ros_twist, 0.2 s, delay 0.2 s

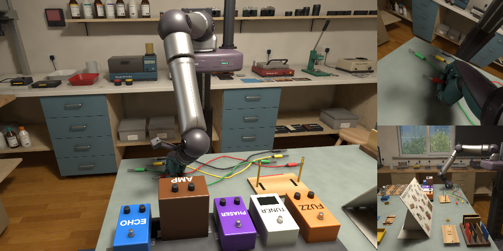R 453 -171 -3, 2 -31 -95, -100 -5 0, 0, tips 18 36 105, 19 57 108, 6 43 69, -10 40 61, -21 39 55. Base. Camera 1133 -158 499, -91 8 -41, 10 100 -1

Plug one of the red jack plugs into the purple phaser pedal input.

twist: {linear: {x: 0.000, y: -0.001, z: 0.042}, angular: {x: 0.01, y: 0.01, z: 0.08}}
gripper: {position: 0.000}
thumb: {thumb_x: 0.004, thumb_y: 0.005, thumb_z: -0.002}
index: {index_x: 0.000, index_y: 0.000, index_z: 0.000}
middle: {middle_x: 0.000, middle_y: 0.000, middle_z: -0.009}
ring: {ring_x: 0.000, ring_y: 0.000, ring_z: 0.000}
little: {little_x: -0.002, little_y: 0.005, little_z: -0.006}
cmd_vel: {linear: {x: 0.000, y: 0.000}, angular: {z: 0.00}}
